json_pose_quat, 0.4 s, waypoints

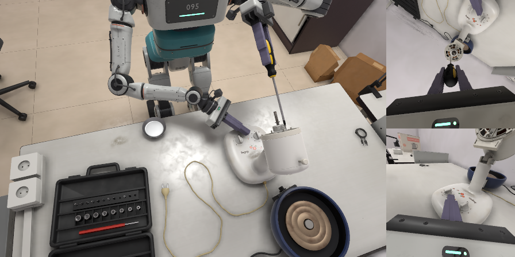R 572 127 58, 64 70 -33, 74 -67 1, 0. L 505 128 382, 92 1 -40, -26 76 -59, 33. Camera 903 -253 845, -44 19 -88, 28 96 7
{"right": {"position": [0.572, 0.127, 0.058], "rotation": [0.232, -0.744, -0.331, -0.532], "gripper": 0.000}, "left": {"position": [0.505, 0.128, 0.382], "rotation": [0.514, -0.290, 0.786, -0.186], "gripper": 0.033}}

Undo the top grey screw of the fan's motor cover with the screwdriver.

{"right": {"position": [0.571, 0.124, 0.038], "rotation": [0.223, -0.760, -0.332, -0.512]}, "left": {"position": [0.502, 0.128, 0.383], "rotation": [0.513, -0.289, 0.787, -0.185], "gripper": 0.000}}
